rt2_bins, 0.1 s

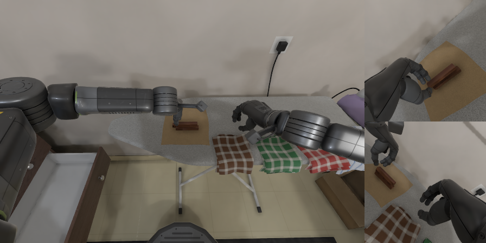R 431 -198 1015, 29 9 -95, 91 29 30, 17, tips 15 31 124, 23 63 125, 6 63 125, -10 40 66, -21 39 60. L 502 20 950, 0 0 -100, -99 10 0, 14, tips 15 -33 123, 23 -62 125, 6 -62 125, -10 -41 65, -21 -39 59. Base. Head 0 49. Camera 75 -2 1440, 65 0 -76, 0 -100 0

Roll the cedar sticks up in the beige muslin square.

0 129 135 123 126 134 130 208 128 128 128 128 128 128 128 128 128 128 128 128 128 128 128 125 133 129 128 128 122 237 128 130 129 128 127 129 128 128 128 128 128 128 128 128 128 128 128 128 128 128
